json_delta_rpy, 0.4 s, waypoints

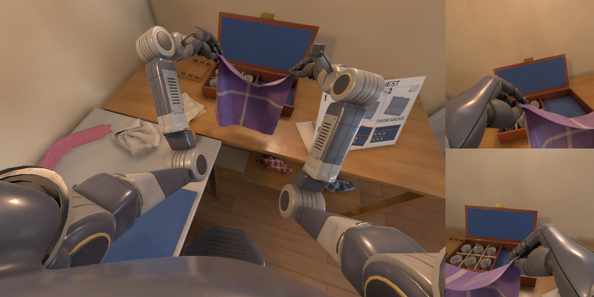R 621 -138 1128, 45 49 -75, 89 -35 30, 0, tips 15 43 125, 27 48 125, 7 50 126, -10 43 56, -22 42 51. L 655 115 1134, 32 -50 -81, -93 0 -36, 0, tips 15 -55 119, 26 -56 126, 4 -46 121, -10 -43 56, -22 -41 51. Base. Head 9 59. Camera 102 11 1478, 51 8 -86, 16 -99 0

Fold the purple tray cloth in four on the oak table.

{"right": {"position": {"x": -0.6, "y": -0.4, "z": 2.1}, "rotation": {"roll": -1.1, "pitch": 0.2, "yaw": 0.0}, "thumb": {"thumb_x": 3.1, "thumb_y": 29.6, "thumb_z": -14.8}, "index": {"index_x": -7.7, "index_y": -13.0, "index_z": -6.0}, "middle": {"middle_x": -2.1, "middle_y": -14.5, "middle_z": -8.8}, "ring": {"ring_x": -0.1, "ring_y": 0.2, "ring_z": -0.2}, "little": {"little_x": 0.4, "little_y": 0.0, "little_z": -0.1}}, "left": {"position": {"x": 0.6, "y": 0.6, "z": -1.1}, "rotation": {"roll": 0.0, "pitch": 0.0, "yaw": -1.2}, "thumb": {"thumb_x": 3.6, "thumb_y": -13.7, "thumb_z": -8.0}, "index": {"index_x": -5.1, "index_y": 15.6, "index_z": -7.2}, "middle": {"middle_x": 1.2, "middle_y": 4.7, "middle_z": -2.8}, "ring": {"ring_x": -0.5, "ring_y": 0.4, "ring_z": 0.3}, "little": {"little_x": 0.4, "little_y": 0.0, "little_z": 0.1}}, "base": {"forward": 0.0, "left": -0.2, "turn_left": 0.0}}
